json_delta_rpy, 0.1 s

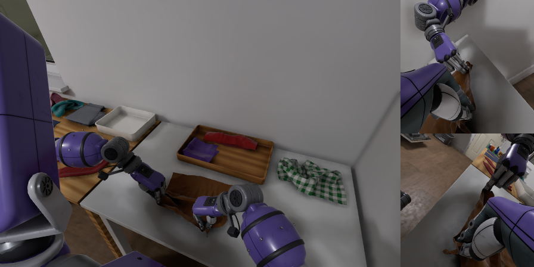R 409 -146 818, 0 5 -100, 0 100 5, 0, tips 15 35 125, 24 46 124, 8 48 126, -10 43 56. L 410 28 852, 0 -13 -99, -4 99 -13, 0, tips 9 -43 125, 17 -50 125, 7 -45 63, -10 -43 56. Base. Camera 88 -302 1468, 71 34 -61, 41 -91 -3

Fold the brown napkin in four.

{"right": {"position": {"x": 0.3, "y": -2.6, "z": 7.6}, "rotation": {"roll": 1.1, "pitch": 0.0, "yaw": 0.0}}}
